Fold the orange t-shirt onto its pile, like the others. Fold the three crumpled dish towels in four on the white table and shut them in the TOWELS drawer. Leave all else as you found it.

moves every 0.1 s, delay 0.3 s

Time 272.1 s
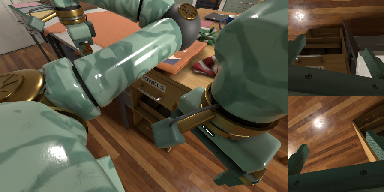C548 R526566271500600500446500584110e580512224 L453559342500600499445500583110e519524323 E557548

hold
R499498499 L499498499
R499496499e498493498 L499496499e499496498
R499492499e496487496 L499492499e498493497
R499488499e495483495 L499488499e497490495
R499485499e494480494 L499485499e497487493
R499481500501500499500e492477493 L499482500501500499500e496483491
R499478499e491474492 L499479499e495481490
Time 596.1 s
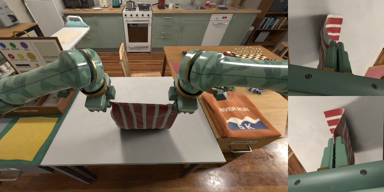C546 R531589320501596529498529404002e602541296 L467589321500596529502471596002e398556296 E500546

R500519470489500501500 L500519470489500500500
R500519470490500501500e501515498 L500519471489500500500
R499519470490500500500e499516499 L500519471490500500500
R499518472490500500500 L499519472490500500500
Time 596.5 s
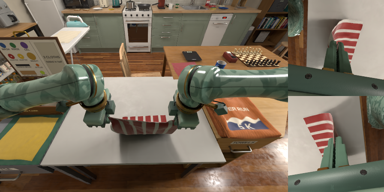C546 R531597307501599514497514401002e602544296 L467597309500599514502486599002e397558295 E500546

R499514478492500500500 L499515477492500500500
R500511484495500500500 L500511483494500500500
R500505492497500500500 L500505492
R500501497
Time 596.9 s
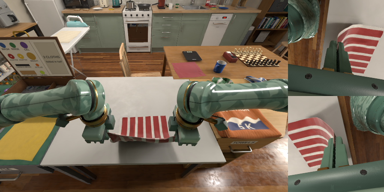C546 R531604295500600500497500400002e602550295 L467605297500600500502500600002e396563293 E500546

L500499500
hold
hold
hold
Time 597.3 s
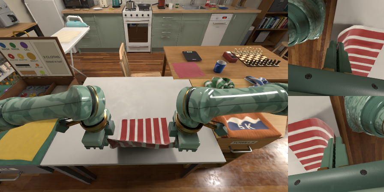C546 R531607292500600496497496400002e602552295 L466607294500600496502504600002e395565291 E500546

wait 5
R501503506498499500500 L501503504497499500500
R502506512495499500500 L501506509495499500500
R502509519493498501500 L502509515493498500500
R503510523492498501500 L502510518492498500500
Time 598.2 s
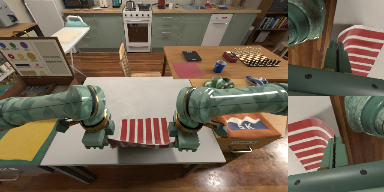C546 R531607292500600496498496400002e602552295 L467607294500600496502504600002e395565292 E500546

R503508520493498501500 L502509516493498500500
R502505514495498501500 L502506511496499500500e506507501
R501503507 L501502505498499500500
hold
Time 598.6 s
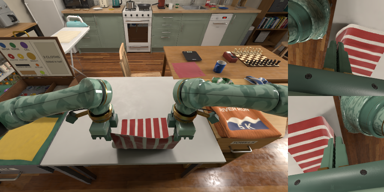C546 R532611300500599486500486401002e603555294 L468611300500599485500515599002e397567292 E500546

L500500499500500500500
L500500499
hold
hold
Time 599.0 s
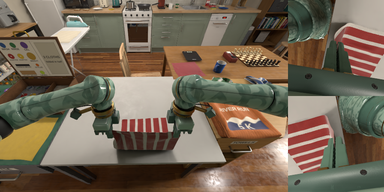C546 R532612303499599483502483401002e602556294 L468612303500598483499517598002e399568293 E500546

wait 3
R499504500e499499503 L500504500e497492505
R499512500e499501506 L500512500e495488510
R500521500e500506508 L500520500499500500500e494493512
R501526500499500500500e500512508 L500526501e496501511
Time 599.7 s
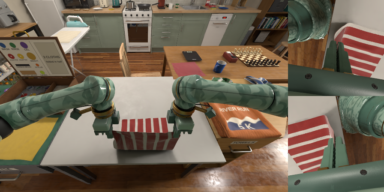C546 R532612303499599483502483401002e602556294 L468612303500598483499517598002e399568292 E500546

R500528500e500515508 L500528500e497506510
R500523500e500515508 L500523500e497508509
R500521499e500515508 L500521499e498510509
R500520499e500515508 L500520499e498510509
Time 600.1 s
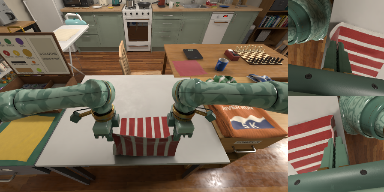C546 R532614300499598482501482402002e602551294 L468614300499598482499518598002e397558294 E500546

R500520499e500514508 L500520499e499509509
R500516500e500510508 L500515500e499505509
R500508500501500500500e500503507 L500507500e499498508
R500501499e499498504 Le499494504
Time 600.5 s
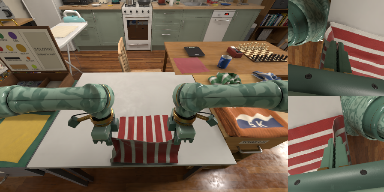C546 R532613297499598482501482402002e602548294 L468613296499598482499518598002e397552294 E500546

L500499499500500500500
hold
hold
hold
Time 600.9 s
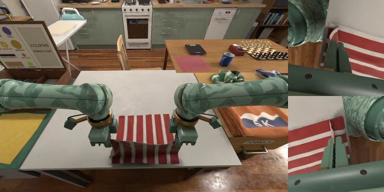C546 R532611294499599483501483401002e602544294 L468611293499598482499518598002e396547295 E500546

hold
L500500499
hold
R500500503499500500500 L500500502
R500500508497499500500 L500500506498499500500
R500500514495499500500 L500501512496499500500
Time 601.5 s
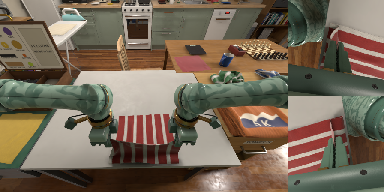C546 R532611294499599483501483401002e602544294 L468611294499598482499518598002e397547295 E500546

R500501520494499500500 L500502516494499500500
R501503522494499500500 L500502518494499500500
R501504522494499500500 L500503519494499500500
R500504522494499500500 L500504519494498500500
